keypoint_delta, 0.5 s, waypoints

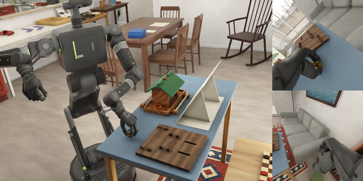R -455 521 1027, 41 91 -1, 15 -8 -99, 11, tips 18 29 107, 18 65 108, 7 44 74, -10 40 66, -21 39 60. L -101 830 1141, 0 100 0, -85 0 52, 19, tips 15 -28 124, 24 -61 125, 6 -63 125, -10 -41 59, -21 -40 53. Base. Camera 860, -3 44 90, 100 8 0

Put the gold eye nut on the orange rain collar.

R501500501498500503500499495t500500500i500500501m500500500r500500500l500500500 L568432575511499490489500512t502482495i498509497m500507498r500499497l500499499 B500500500
